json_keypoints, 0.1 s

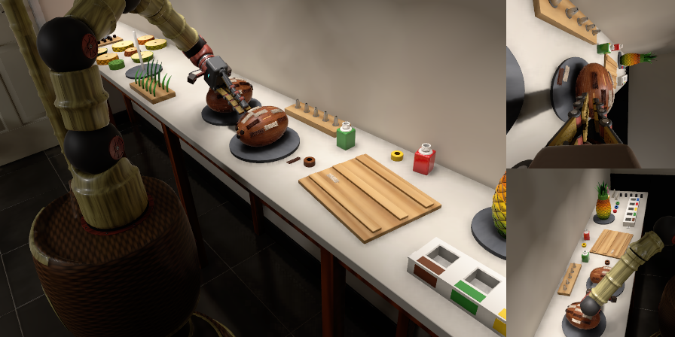R 479 187 952, 18 -85 -50, 7 -49 87, 8. Base. Camera 40 -921 1510, 31 77 -55, 89 -44 -11
{"arm": {"points": [458.1, 288.8, 1012.2, 478.1, 193.9, 940.2, 480.1, 179.9, 964.7]}, "base": [0.0, 0.0, 0.000]}

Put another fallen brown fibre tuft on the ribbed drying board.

{"arm": {"points": [469.9, 288.7, 1024.0, 486.2, 204.8, 937.6, 488.3, 182.4, 968.0]}, "base": [0.0, 0.1, 0.000]}
